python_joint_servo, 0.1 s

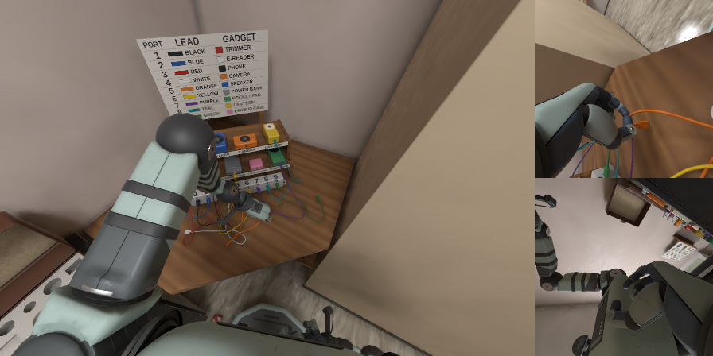R joints -15 49 120 112 18 -69 31, 152 -53 982, 33 26 91, -35 93 -14, 14, tips 15 21 91, 14 58 92, 6 36 62, -9 34 55. L joints 115 -7 -12 103 -51 0 -96, 453 83 877, 26 -3 -97, 16 99 1, 0, tips 14 -32 91, 16 -43 92, 6 -37 53, -9 -36 47. Torso joints 783. Base. Head 9 50. Camera 130 11 1512, 63 10 -77, 15 -99 0
right.servo_j([-0.253, 0.852, 2.098, 1.949, 0.311, -1.212, 0.539])
right.gripper.move(0.014)
right.move_thumb(0.015, 0.021, 0.091)
right.move_index(0.014, 0.058, 0.092)
right.move_middle(0.006, 0.036, 0.062)
right.move_ring(-0.009, 0.034, 0.055)
left.servo_j([2.005, -0.129, -0.202, 1.801, -0.898, -0.004, -1.670])
left.gripper.move(0.000)
left.move_thumb(0.014, -0.032, 0.091)
left.move_index(0.016, -0.043, 0.092)
left.move_middle(0.006, -0.037, 0.053)
left.move_ring(-0.009, -0.036, 0.047)
torso.move(0.783)
base.move(0.000, 0.000, 0.000)
head.move(0.154, 0.875)

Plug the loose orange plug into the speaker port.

right.servo_j([-0.253, 0.853, 2.096, 1.948, 0.312, -1.213, 0.537])
right.move_thumb(0.015, 0.020, 0.091)
right.move_index(0.014, 0.057, 0.092)
right.move_middle(0.006, 0.037, 0.062)
right.move_ring(-0.009, 0.034, 0.054)
left.servo_j([1.982, -0.122, -0.197, 1.778, -0.905, -0.010, -1.674])
left.move_thumb(0.016, -0.043, 0.084)
left.move_index(0.019, -0.032, 0.085)
